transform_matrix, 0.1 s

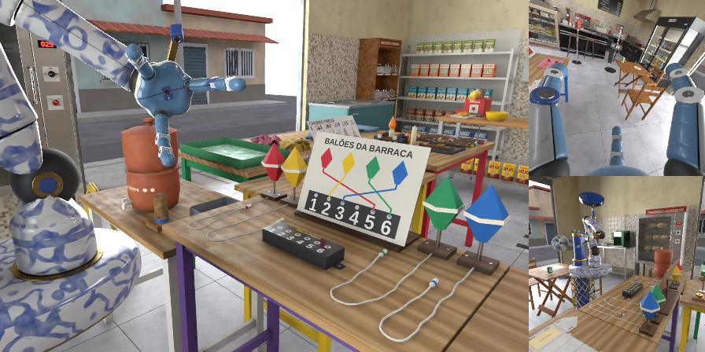R 150 -326 1239, -33 -94 -7, -91 34 -24, 142, tips 0 -82 147, 71 41 147, -71 41 147. Base. Camera -134 -756 1278, 69 67 -27, 70 -72 1
matrix: -0.247 -0.910 -0.333 0.150 0.016 0.340 -0.940 -0.326 0.969 -0.238 -0.070 1.239; gripper: 0.142; thumb: 0.000 -0.082 0.147; index: 0.071 0.041 0.147; middle: -0.071 0.041 0.147
base: 0.000 0.000 0.000

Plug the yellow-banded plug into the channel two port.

matrix: -0.248 -0.910 -0.333 0.150 0.016 0.340 -0.940 -0.326 0.969 -0.238 -0.070 1.239
base: 0.019 -0.046 0.001
